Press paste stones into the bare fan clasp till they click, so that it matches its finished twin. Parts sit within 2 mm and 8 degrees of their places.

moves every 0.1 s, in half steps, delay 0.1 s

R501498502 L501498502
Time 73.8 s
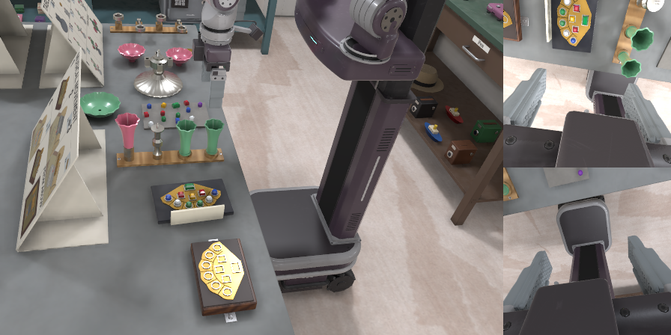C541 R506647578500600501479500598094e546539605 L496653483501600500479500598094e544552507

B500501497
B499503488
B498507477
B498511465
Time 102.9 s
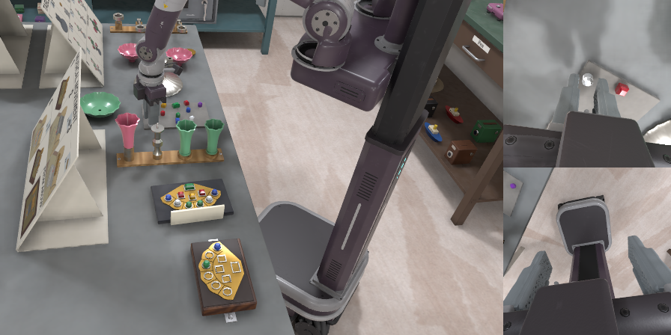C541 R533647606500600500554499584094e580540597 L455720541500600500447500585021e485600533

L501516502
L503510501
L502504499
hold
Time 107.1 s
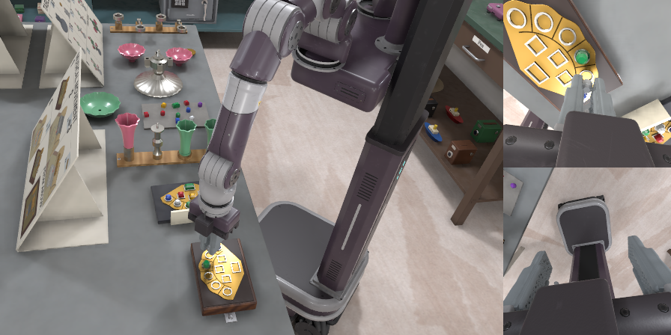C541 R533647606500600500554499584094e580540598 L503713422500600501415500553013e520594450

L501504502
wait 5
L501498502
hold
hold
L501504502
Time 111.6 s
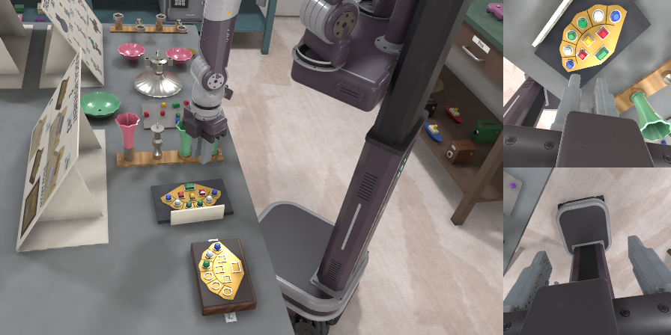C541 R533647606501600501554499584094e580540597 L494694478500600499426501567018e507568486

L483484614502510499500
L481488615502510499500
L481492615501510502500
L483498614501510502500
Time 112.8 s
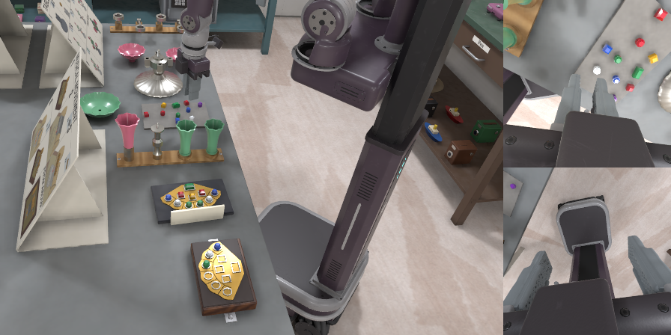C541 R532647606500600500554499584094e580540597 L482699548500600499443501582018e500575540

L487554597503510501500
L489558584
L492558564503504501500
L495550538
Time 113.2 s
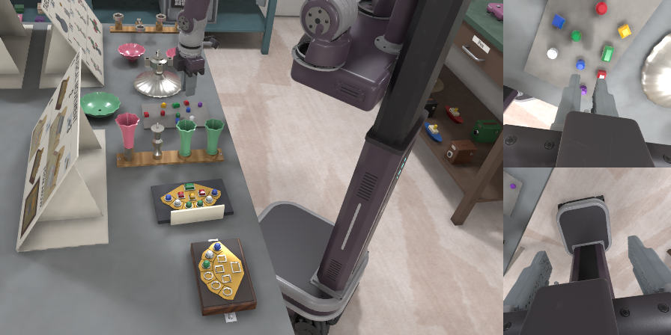C541 R533647606500600500554499584094e580540597 L478711568500600499448501585018e499589553

L499538517
L500522504
L501508502
hold
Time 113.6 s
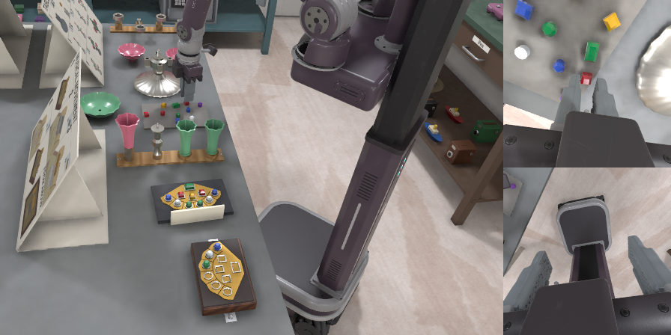C541 R533647606500600500554499584094e580540597 L478719573500600500449500586018e499597557

hold
hold
L501508497
L502518496
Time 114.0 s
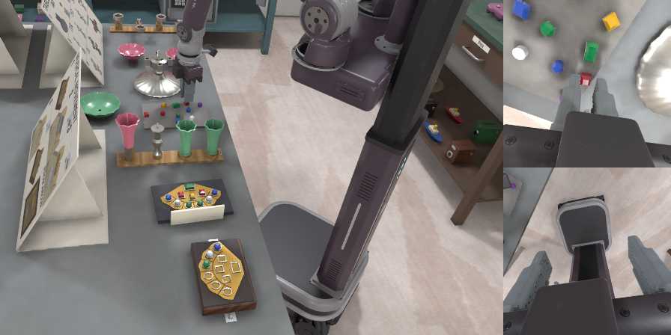C541 R533647606500600500554500584094e580540597 L478720573500600500449500586018e499598557

L502516496
L502510499
hold
L502500499
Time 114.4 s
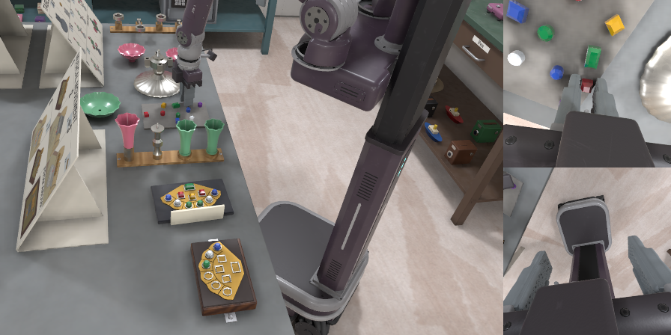C541 R533647606500600500554499584094e580540597 L478723573500600500449500586018e498601557

L502498499500500500482
hold
hold
hold
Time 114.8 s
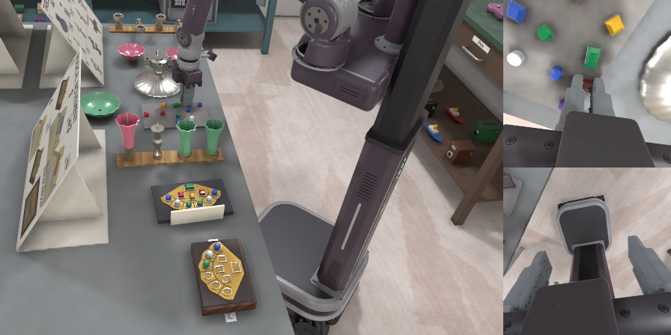C541 R533647606500600500554500584094e580540597 L478723573500600500449500586012e498601557

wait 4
L503498498
hold
hold
hold
L502478499
L502456496
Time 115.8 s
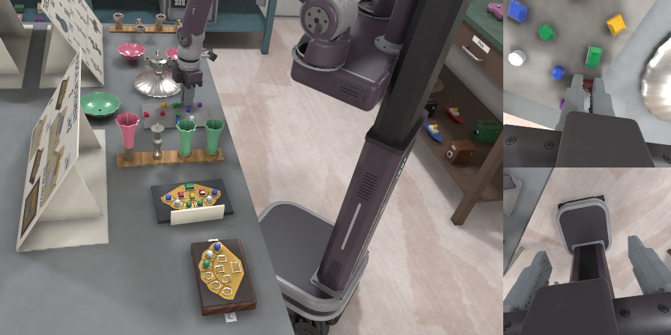C541 R533647606500600500554500584094e580540597 L478723573500600500449500586012e498601557

L505438478
L512430455499502498500
L516434431499504498500
L519442416497506499500
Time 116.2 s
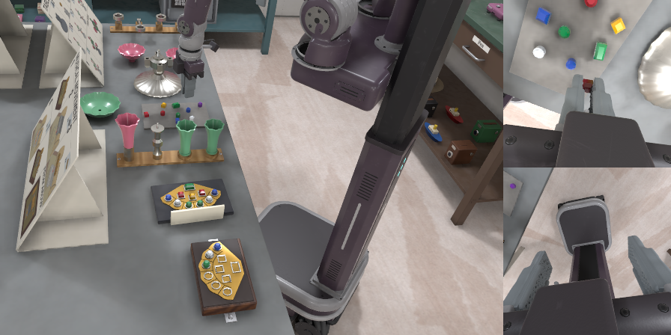C541 R533647606501600500554500584094e580540597 L479711568500600501449499586012e499589553

L521448405497506499500
L522452402497506499500
L523458399499506498500
L524462398499506498500
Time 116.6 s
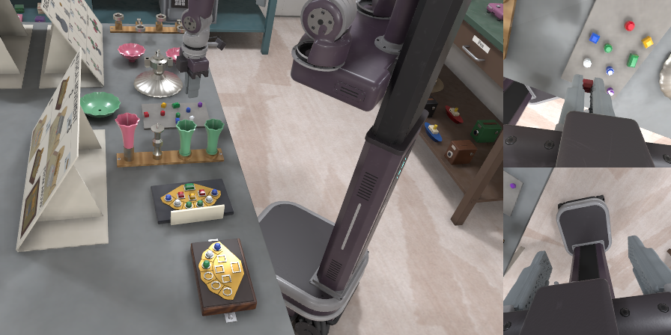C541 R533647606501600500554500584094e580540597 L483700549499600501453499588012e500576540

L524466398497506499500
L523470397497508499500
L525478395497508499500
L524486394497506499500
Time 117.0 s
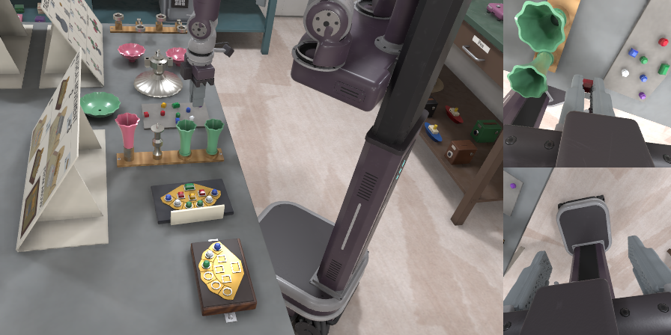C541 R533647606501600500554500584094e580540598 L487693528500600501457499590012e502567524

L526494393499506498500e511494416
Re504502500 L523498392500506500500e527502413
Re502500499 L523502392500506500500e535508415
L525506391498506501500
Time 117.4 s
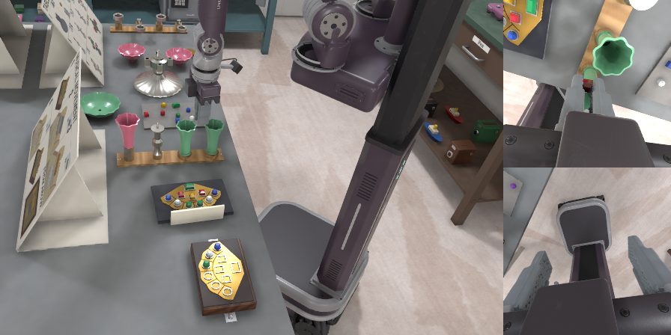C541 R532647606500600500554500584094e581540597 L492691505500600500462500592012e505565506

L527510392497506499500
L526514393497508499500
Re500498500 L524516394499508498500e526520420
L525516391500506500500
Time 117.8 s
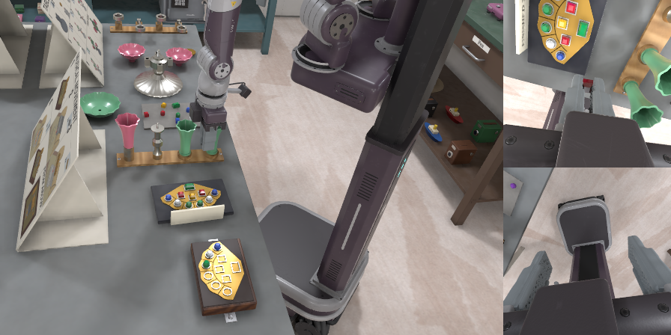C541 R533647606500600500554500584094e580540597 L497694483500600500466500594012e509568488

L526516393498506501500
L527518394497506499500
L527518394497506499500
L526518393497506499500
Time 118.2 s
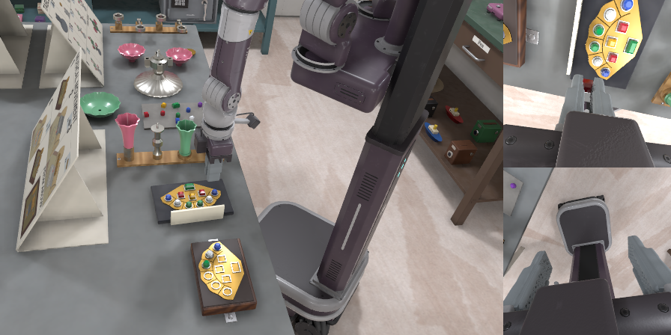C541 R533647606500600500554500584094e580540598 L502698460500600501471499596012e516573472

L526518393497508499500
L524520394497508499500
L524526398497506499500
L523534404497504499500
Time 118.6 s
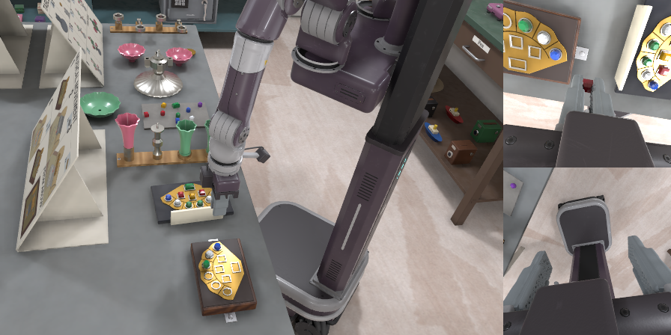C541 R533647606500600500554500584094e580540598 L506702438500600501476499597012e522580459

L518542426
L514546449497502499500
L508538474
L504526491
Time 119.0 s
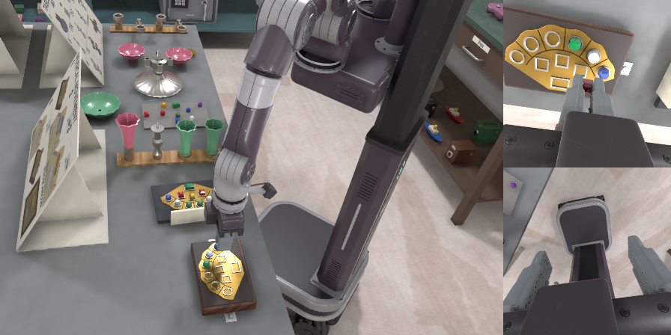C541 R533647606500600500554500584094e580540598 L510711421500600501478499598012e525592450

L500514500
L501504502
hold
hold
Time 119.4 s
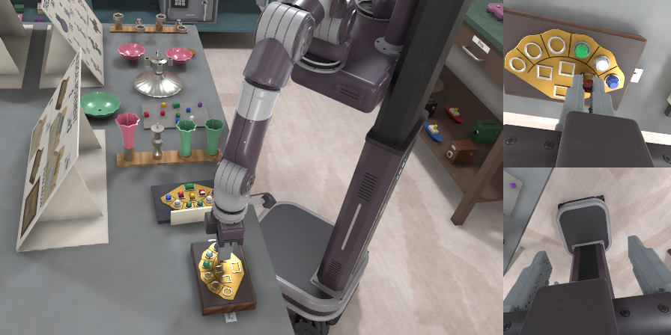C541 R533647606500600500554499584094e580540598 L510715420500600500478500598012e525595449

hold
hold
L499498503
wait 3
L500504500
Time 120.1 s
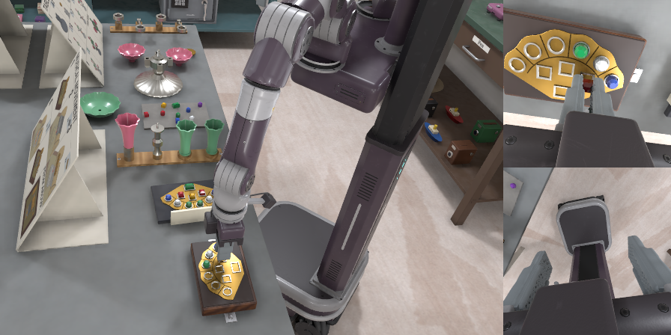C541 R533647606500600500554499584094e580540598 L510715420500600500478500598012e525595449

L500510500
L500510500
L501508502
L501510502
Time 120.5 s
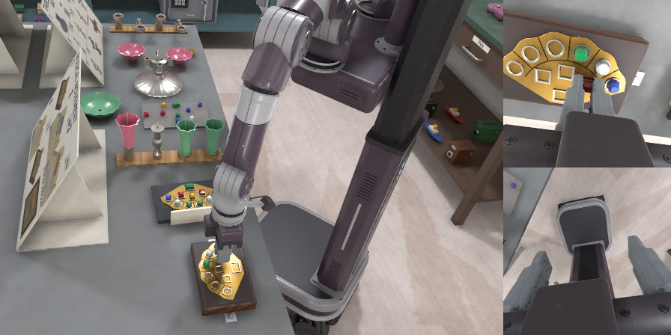C541 R533647606500600500554499584094e580540598 L510717420500600500478500598012e525597449

L501514502
L501516502
L501518502
hold
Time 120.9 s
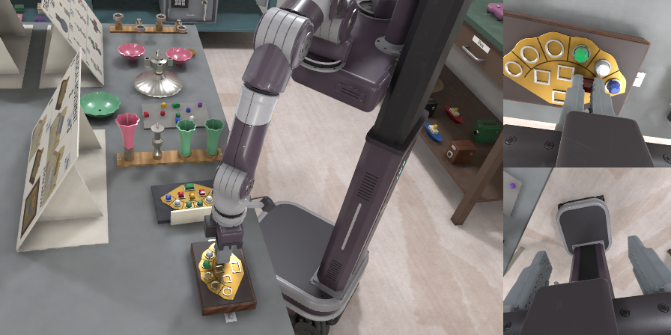C541 R533647606500600500554500584094e580540597 L510717420500600500478500598012e525598448

hold
L501508502
L501502502
L501498502
L501494502
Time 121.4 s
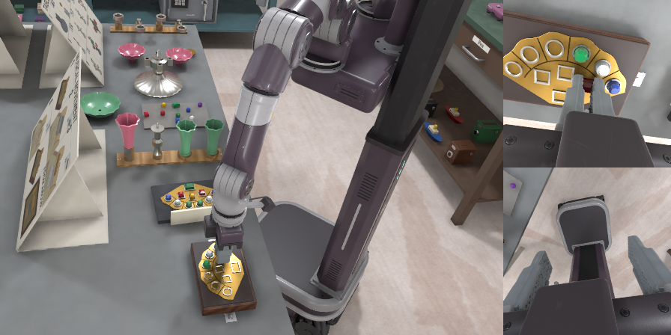C541 R533647606500600500554499584094e580540597 L510717420500600500478500598012e525598448

hold
hold
L501494502500500500510
L501494502500500500505
hold
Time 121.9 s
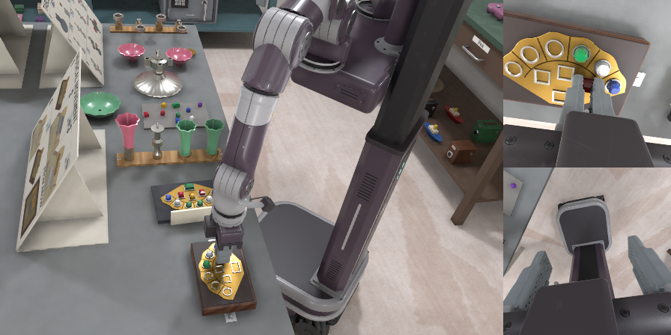C541 R533647606500600500554499584094e581540598 L510717420500600500478500598019e525598449

hold
L499488503
L499468506
L494450520
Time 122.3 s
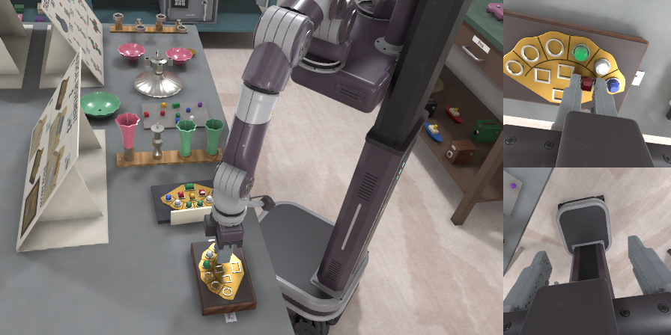C541 R533647606500600500554499584094e580540598 L510716420500600500478500598017e525597449

L484444550
L474448577500498500503
L468460593
L466468601503496501500
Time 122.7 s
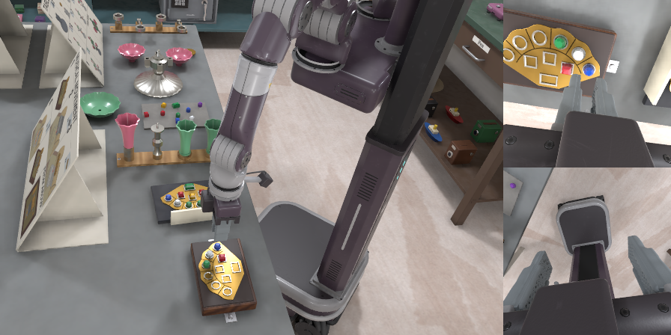C541 R533647606500600501554499584094e580540598 L506704432500600499477501597020e521582459

L467474603
L465478604502498499500
L465478604502498499500
L462478603503496501500
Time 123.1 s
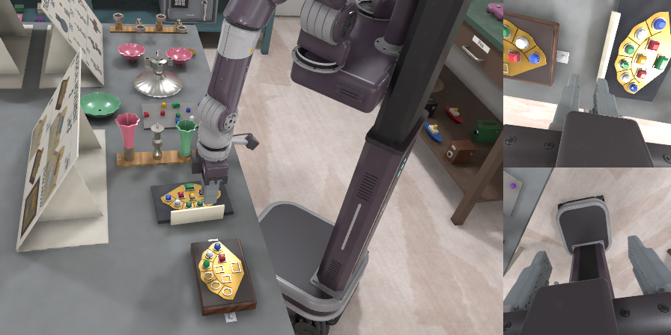C541 R533647606500600501554499584094e580540597 L499699451500600499475501597020e515576468

L462478603
L462478603503498501500
L462476603503496501500
L460478602
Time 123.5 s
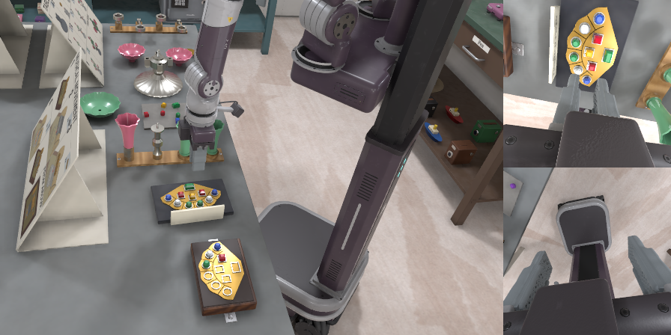C541 R533647606501600501554499584094e580540597 L491695472500600499473501596020e509571483

L460480602503498501500
L458480603503498501500
L458482603503496501500
L457486602
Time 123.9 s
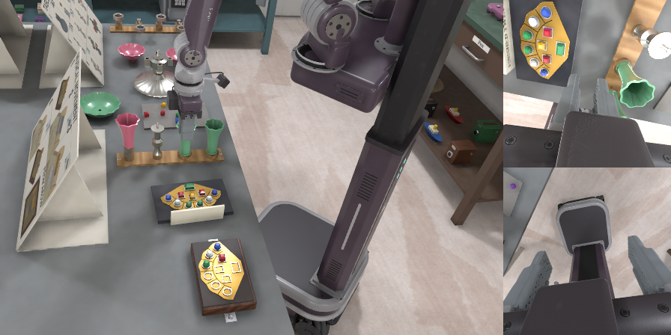C541 R532647606501600501554499584094e580540597 L482690493500600499471501596020e504567499

L455490603503498501500
L452500602503496501500
L451514600
L453528595503498501500
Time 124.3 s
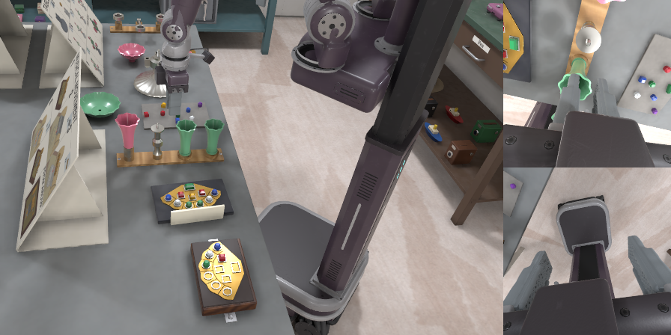C541 R532647606500600500554499584094e580540597 L472689515500600499469501595020e501568514

L453538592503498501500
L455546587501496502500
L454554582
L456560577504498502500
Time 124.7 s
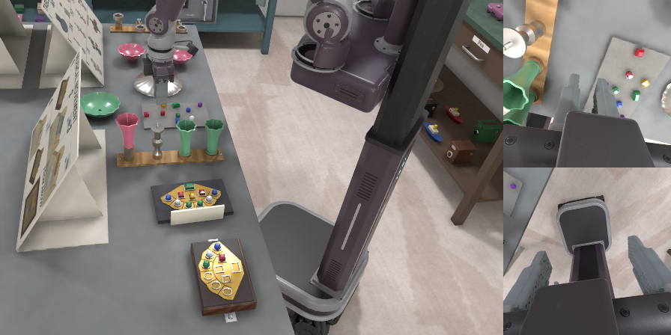C541 R532647606500600500554499584094e580540597 L461697534501600499466501594020e494578527

L458566573504498502500
L462568561501498502500
L473564545501498502500
L483554527
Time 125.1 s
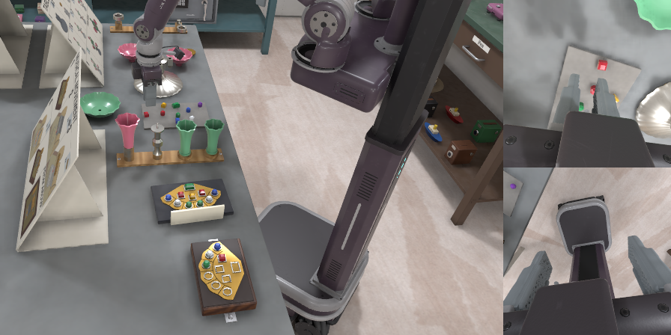C541 R532647606500600500554499584094e581540597 L452711549501600499465501594020e488595537

L493538511
L499522503
L503508501
hold
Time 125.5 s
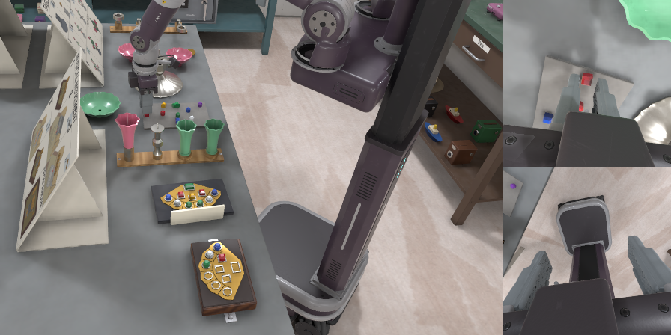C541 R532647606500600500554499584094e581540597 L449719552500600500465501594020e487605539

hold
hold
L502508499
L502518499
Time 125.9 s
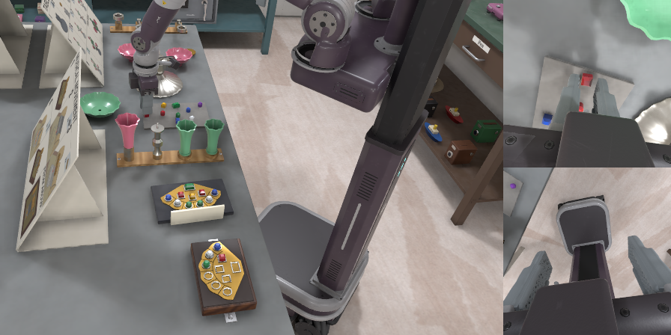C541 R533647606500600500554499584094e581540597 L450720552500600500465500594020e487605539

L503516501
L501510502
hold
hold
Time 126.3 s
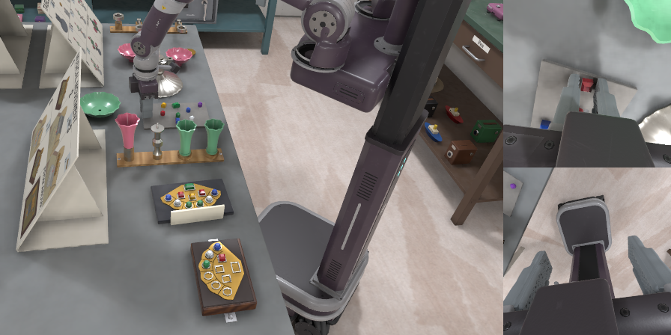C541 R532647606500600500554499584094e581540597 L450723552500600500465500594020e486608539

L502498499500500500480
hold
hold
L503498501
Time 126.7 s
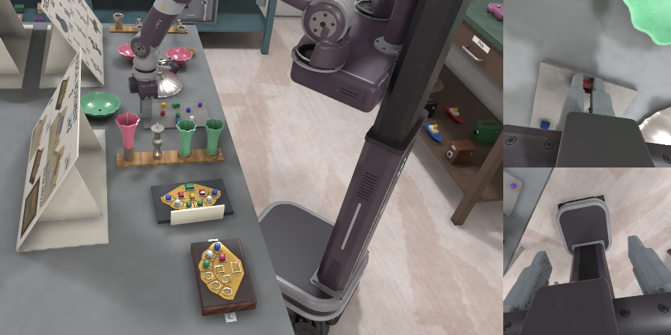C541 R533647606500600500554499584094e581540597 L449724552500600500465500594012e486609539

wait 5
L503498498
hold
hold
L503496501
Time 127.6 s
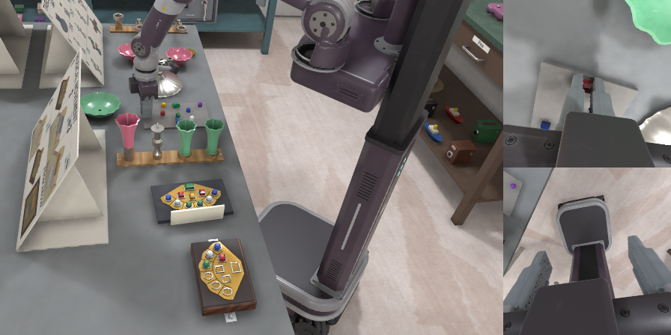C541 R533647606500600500554499584094e581540597 L450724552500600500465500594012e486609539

hold
L503494501
L502476499
L503454498
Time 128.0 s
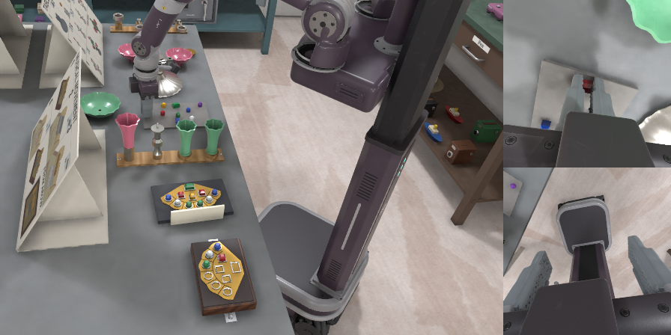C541 R532647606501600500554499584094e581540597 L450723552500600500465500594012e487608539

L517432482
L529420463
L541418444500502500500
L549426430499502498500
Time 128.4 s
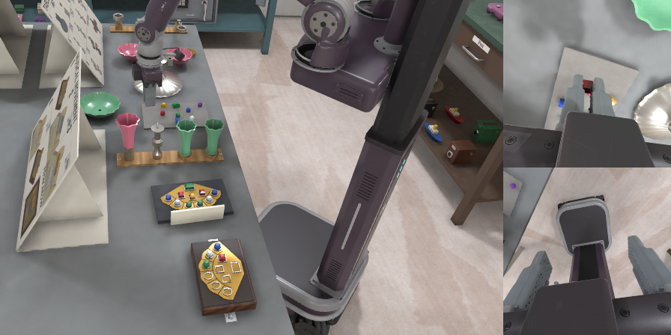C541 R532647606501600500554499584094e581540597 L453708547499600500465499594012e489594536

L550434425499502498500
L550440420498504497500
L551448415498504497500
L551456408
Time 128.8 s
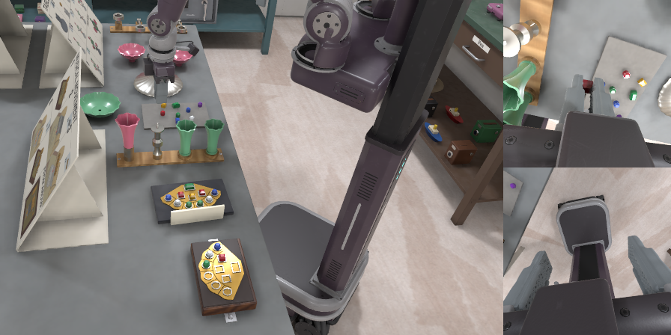C541 R533647606501600500554499584094e580540597 L464694531499600501467499594012e495577526

L551468403497502499500
L550478401497504499500
L549492400
L549502397499502498500
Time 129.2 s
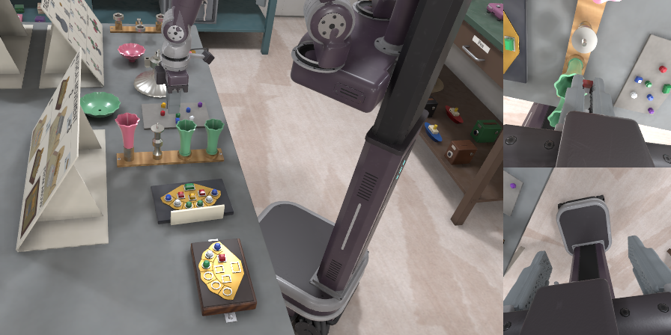C541 R533647606501600500554500584094e580540597 L474688510499600501469499595012e501568513

L547508396497504499500
L547510396
L547514396497502499500
L546516395497502499500
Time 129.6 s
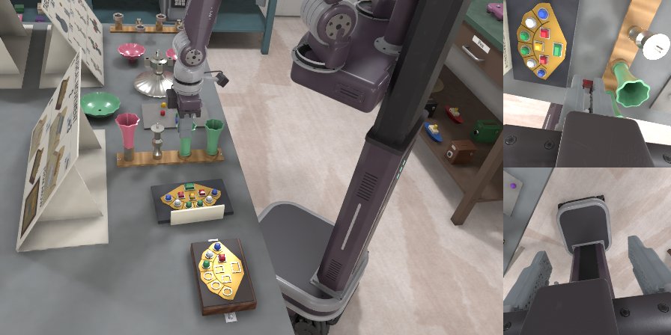C541 R532647606501600500554500584094e580540598 L484691486499600501471499596012e506568493

L543516394497504499500
L541516395
L541518395497502499500
L543518394497504499500
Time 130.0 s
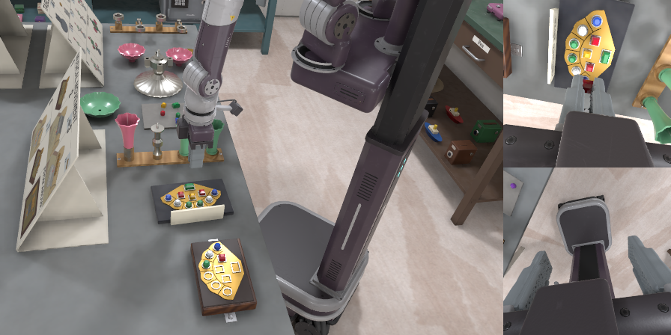C541 R532647606500600500554500584094e580540597 L492694467499600501473499596012e510570481

L541518395
L541518395497502499500
L540516398496502498500
L541516395497504499500
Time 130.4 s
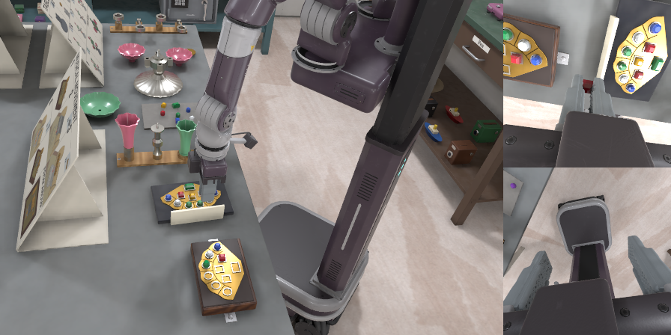C541 R533647606500600500554500584094e580540598 L500698444499600501475499597012e517576466

L541518395497504499500
L539520396
L538526397497502499500
L536532403
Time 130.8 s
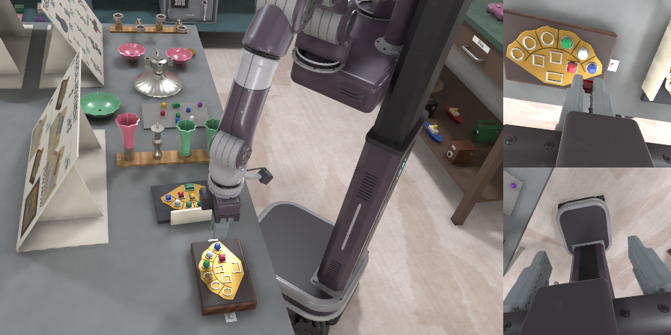C541 R533647606500600500554500584094e580540598 L508703422500600501477499597012e524584454

L530540423497502499500
L521546447
L513540471
L505528490
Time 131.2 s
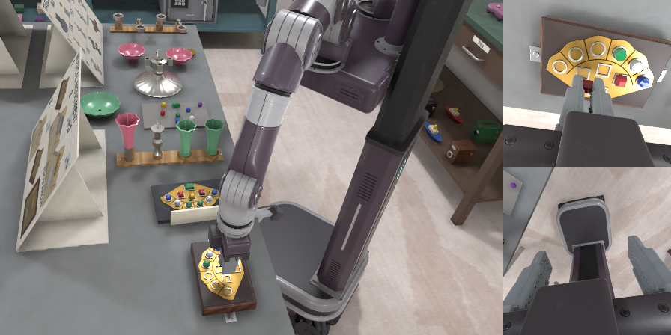C541 R533647606500600500554500584094e580540598 L513712408500600501478499598012e529597445

L502514499
hold
hold
hold
hold
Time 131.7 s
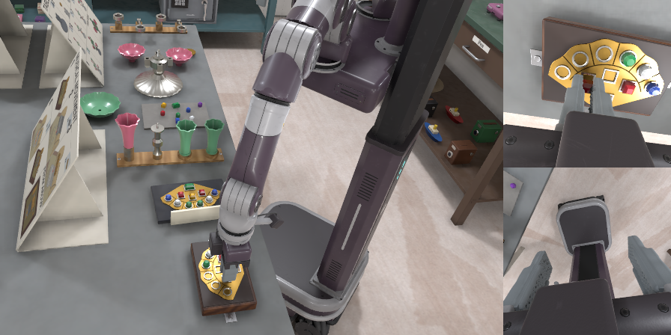C541 R533647606500600500554499584094e580540598 L513715407500600500478500598012e529601444

hold
L499498503
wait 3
L498504501
L498510501
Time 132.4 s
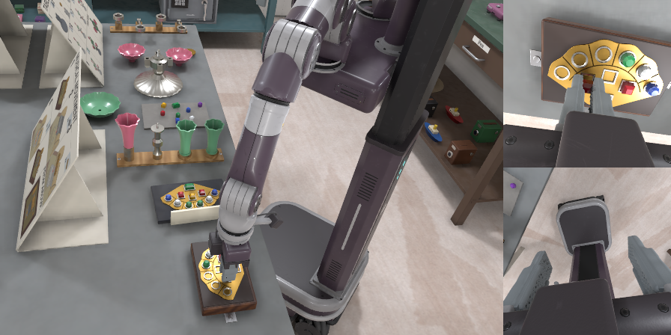C541 R533647606500600500554499584094e580540598 L513715407500600500478500598012e529601444

L498510501
L501508502
L501510502
L501514502
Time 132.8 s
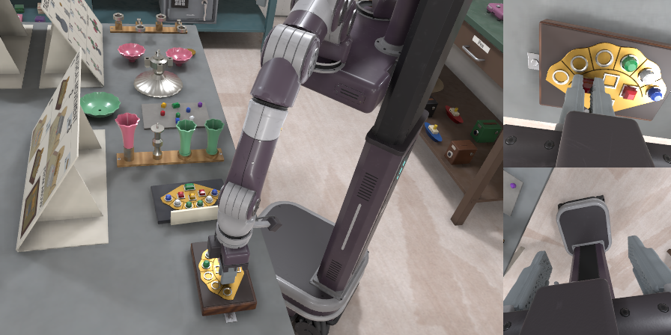C541 R533647606500600500554499584094e580540598 L513717407500600500478500598012e529603444

L499516503
L499518503
hold
hold
L499508503
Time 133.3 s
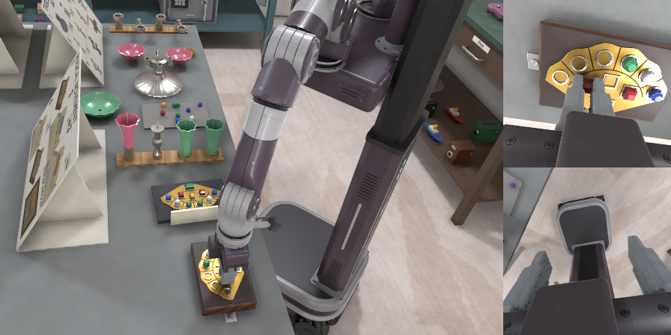C541 R533647606500600500554500584094e580540597 L513717407500600500478500598012e529604444

L499502503
L499496503
L499494503
hold
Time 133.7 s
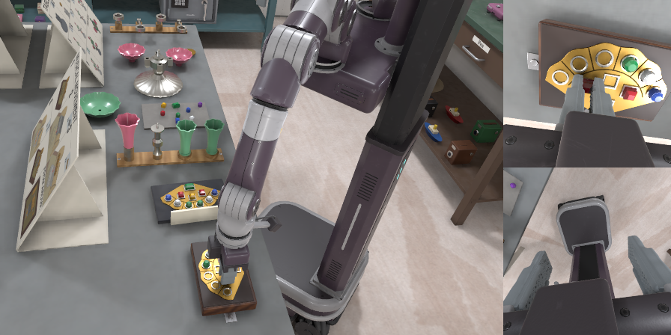C541 R533647605500600501554499584094e580540597 L513717407500600500478500598012e529603444

hold
L498494501500500500510
L498494501500500500505
L501494502
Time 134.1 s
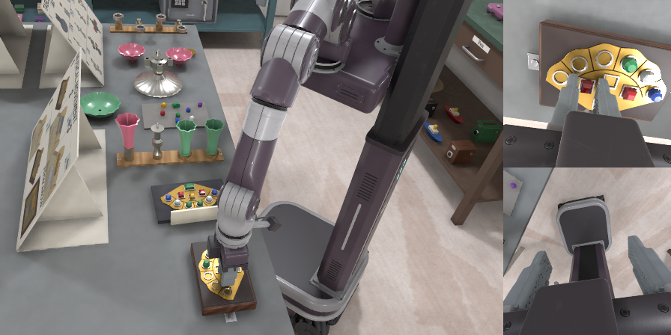C541 R533646606500600500554499584094e581540598 L513717407500600500478500598022e529603444

hold
hold
L501500502
L500488504
L499466506
